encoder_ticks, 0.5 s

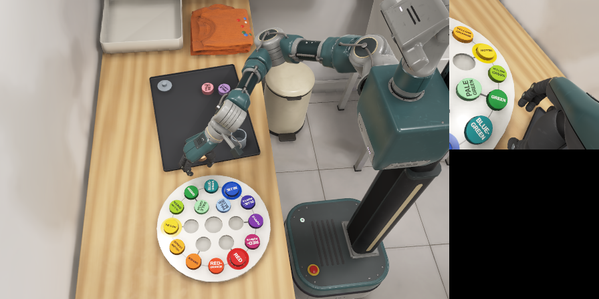R joints 55 43 -68 111 37 -71 51, 545 -72 88, 1 0 -100, 97 25 0, 48, tips 15 15 124, 24 78 125, 7 79 125, -10 41 64, -22 40 58. Torso joints 665. Base. Camera 532 599 1232, -5 -54 -84, -99 11 -1
2671,2537,1276,3312,2469,1242,2624,48,15,15,124,24,78,125,7,79,125,-10,41,64,-22,40,58,665,0,0,2048

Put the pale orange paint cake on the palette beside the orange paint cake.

2610,2669,1301,3320,2468,1323,2629,48,15,15,124,24,78,125,7,79,125,-10,40,66,-22,39,59,665,0,0,2048
